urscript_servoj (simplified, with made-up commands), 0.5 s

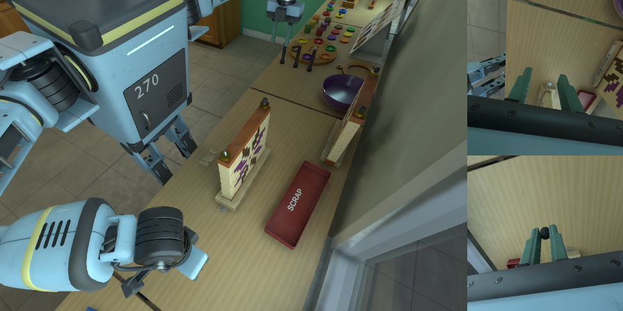R joints 106 62 -102 102 90 -81 -50, 454 -361 194, 1 0 -100, -100 1 -1, 15. L joints 111 81 -79 124 103 -106 -45, 329 390 344, 0 0 -100, 100 0 0, 42. Torso joints 500. Base. Camera 600 -377 733, -31 49 -81, 86 51 -2
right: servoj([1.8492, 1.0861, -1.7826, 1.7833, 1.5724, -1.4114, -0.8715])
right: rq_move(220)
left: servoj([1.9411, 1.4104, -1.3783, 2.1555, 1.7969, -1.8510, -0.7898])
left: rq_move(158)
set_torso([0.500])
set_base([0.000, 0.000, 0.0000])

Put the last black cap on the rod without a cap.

right: servoj([1.9816, 0.9487, -1.7218, 1.9046, 1.6981, -1.5377, -0.6193])
right: rq_move(255)
left: servoj([1.9391, 1.4105, -1.3799, 2.1548, 1.7956, -1.8491, -0.7910])
set_base([0.000, 0.000, -0.0001])
